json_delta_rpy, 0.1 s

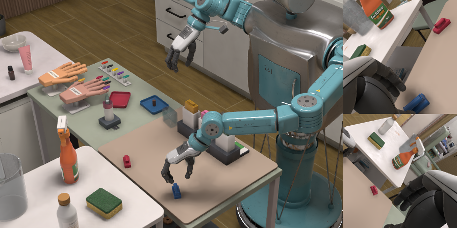R 506 -126 321, 0 -14 -99, 100 -6 0, 36, tips 15 21 124, 21 72 126, 4 73 126. L 696 79 79, -1 0 -100, -88 48 1, 37, tips 15 -21 125, 21 -73 126, 4 -73 125. Base. Camera 1556 1146 1279, -51 -64 -57, -77 63 -3

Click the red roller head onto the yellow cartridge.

{"right": {"position": {"x": 18.8, "y": 3.1, "z": -10.3}, "rotation": {"roll": 0.8, "pitch": 0.1, "yaw": -2.2}}, "left": {"position": {"x": 3.1, "y": -0.6, "z": -4.1}, "rotation": {"roll": 0.0, "pitch": -0.1, "yaw": -0.3}, "grip": 0.38}}
